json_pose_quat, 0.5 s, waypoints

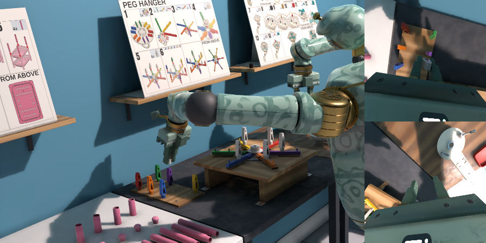R 468 -263 190, 1 -1 -100, -54 -84 0, 40. L 652 299 110, 36 0 -93, -1 -100 -1, 18. Base. Camera -442 1325 610, 68 -69 -24, -72 -69 -9
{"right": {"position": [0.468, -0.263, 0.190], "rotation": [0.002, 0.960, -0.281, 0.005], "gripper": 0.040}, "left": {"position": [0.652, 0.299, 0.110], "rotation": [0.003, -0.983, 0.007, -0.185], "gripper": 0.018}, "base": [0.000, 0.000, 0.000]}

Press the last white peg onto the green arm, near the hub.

{"left": {"position": [0.558, 0.182, 0.148], "rotation": [-0.001, -0.984, 0.011, -0.177], "gripper": 0.000}}
